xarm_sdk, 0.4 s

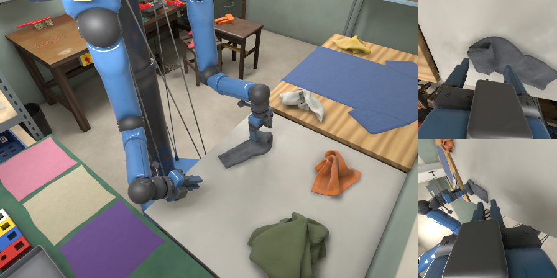R 391 -224 261, 22 80 -56, -14 -54 -83, 17. L 434 157 229, 5 19 -98, -19 -96 -19, 80. Base. Camera 780 -615 1047, -44 53 -72, 79 61 -3
right.set_servo_cartesian([391.1, -224.0, 260.7, -123.7, -0.3, -14.8])
right.set_gripper_position(152)
left.set_servo_cartesian([433.7, 157.0, 229.0, -168.9, -0.5, -11.1])
left.set_gripper_position(727)
base.move(0.0, 0.0, 0.0)

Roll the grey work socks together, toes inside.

left.set_servo_cartesian([432.8, 171.8, 231.5, -183.0, -0.2, -9.2])
